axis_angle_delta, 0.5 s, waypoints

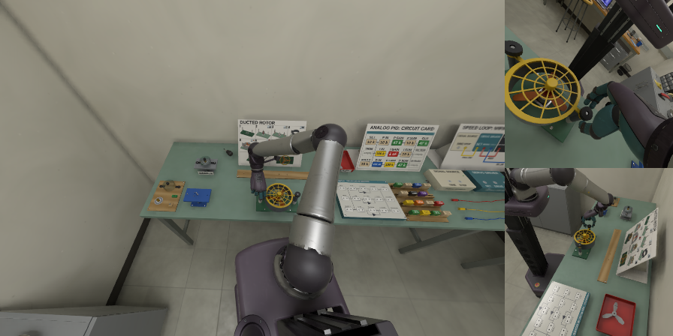R 445 19 116, 1 0 -100, -100 4 -1, 34, tips 15 22 124, 23 72 125, 6 71 125, -10 40 66, -21 39 59. Base. Head -10 52. Camera 18 141 896, 61 -11 -79, -17 -99 0

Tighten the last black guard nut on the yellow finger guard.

position: 0.0 -0.1 0.0; rotation: -0.09 0.18 0.98 2.4; gripper: 2.6; thumb: 0.0 0.4 0.0; index: 0.0 -0.5 0.0; middle: 0.0 -0.4 0.0; ring: 0.0 0.0 0.0; little: 0.0 0.0 0.0
base: 0.0 0.0 0.0
head: 0.1 -0.1
